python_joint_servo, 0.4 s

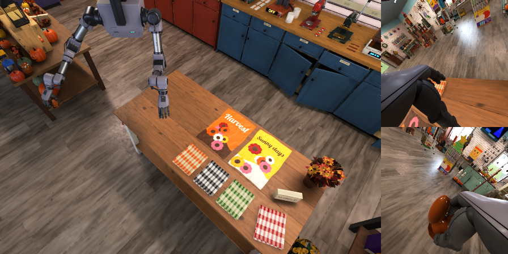R joints -8 46 69 35 -32 24, 383 -668 143, 0 0 -100, 87 -50 0, 43, tips 15 16 124, 23 76 125, 5 74 125, -12 66 121, -32 68 109. L joints 15 2 99 1 -77 0, 556 279 279, 0 0 -100, -100 0 0, 96, tips 15 12 123, 26 -105 124, 5 -106 125, -16 -106 122, -40 -102 103. Torso joints 660. Base. Camera 1516 496 1494, -56 0 -83, -1 100 0
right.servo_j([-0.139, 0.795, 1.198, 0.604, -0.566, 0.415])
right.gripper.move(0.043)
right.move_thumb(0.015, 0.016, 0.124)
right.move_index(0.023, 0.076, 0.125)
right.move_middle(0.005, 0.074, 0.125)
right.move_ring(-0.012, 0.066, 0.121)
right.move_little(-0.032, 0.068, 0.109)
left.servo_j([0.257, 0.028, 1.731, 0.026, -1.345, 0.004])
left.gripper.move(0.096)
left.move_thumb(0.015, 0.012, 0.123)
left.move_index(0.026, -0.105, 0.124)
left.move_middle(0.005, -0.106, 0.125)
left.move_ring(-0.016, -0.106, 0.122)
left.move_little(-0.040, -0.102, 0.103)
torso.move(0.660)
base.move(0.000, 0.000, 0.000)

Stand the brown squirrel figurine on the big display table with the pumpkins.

right.servo_j([-0.138, 0.792, 1.201, 0.599, -0.568, 0.419])
right.gripper.move(0.028)
right.move_thumb(0.019, 0.053, 0.113)
right.move_index(0.021, 0.053, 0.119)
right.move_middle(0.005, 0.061, 0.121)
right.move_ring(-0.013, 0.064, 0.121)
right.move_little(-0.033, 0.068, 0.109)
left.servo_j([0.257, 0.032, 1.732, 0.030, -1.343, 0.005])
base.move(-0.026, -0.037, -0.170)
